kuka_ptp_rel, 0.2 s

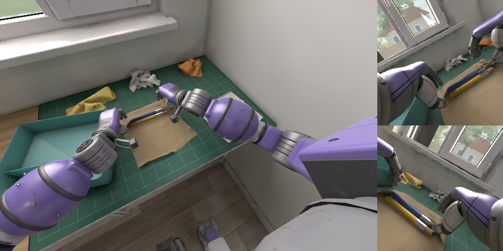R joints 46 33 -38 106 11 -42 37, 574 -95 49, 39 21 -89, 87 23 44, 35, tips 15 22 124, 21 72 125, 4 72 125, -13 73 122. L joints 58 40 -64 114 -11 -58 77, 536 72 47, 43 -16 -89, -90 5 -44, 35, tips 15 -21 124, 21 -72 125, 4 -72 125, -13 -72 122. Torso joints 430. Base. Head -23 56. Camera 152 -28 500, 51 -22 -83, -40 -92 0

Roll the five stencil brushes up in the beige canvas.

R: PTP_REL {A1 -1.07, A2 0.90, A3 0.58, A4 2.58, A5 -0.15, A6 -1.30, A7 0.46}
R: GRIP(35.1)
L: PTP_REL {A1 -0.23, A2 0.16, A3 0.12, A4 2.02, A5 0.13, A6 -1.77, A7 -0.43}
L: GRIP(35.8)
